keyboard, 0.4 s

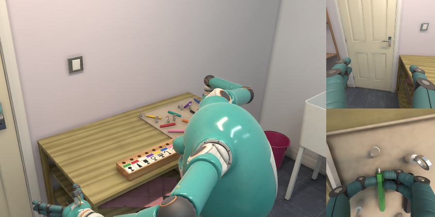R 299 974 1873, 0 100 1, -83 0 -56, 10, tips 0 -15 128, 12 12 129, -12 12 130. L -334 772 872, -74 5 67, 67 6 74, 126, tips 0 75 145, 12 -74 147, -12 -74 147. Base. Camera 977, 1 45 89, 100 -3 0

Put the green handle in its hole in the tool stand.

R> r14 x10
